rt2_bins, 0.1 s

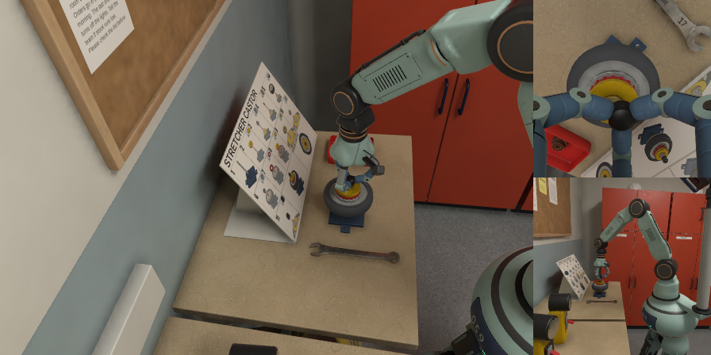R 285 -348 141, 1 -1 -100, 98 -17 1, 16, tips 0 -17 131, 14 8 132, -14 8 132. Base. Camera 499 322 886, -2 -70 -71, -98 14 -11

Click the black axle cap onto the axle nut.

0 127 124 125 128 128 128 253 128 128 128 128 128 128 128 128 128 128 128 128
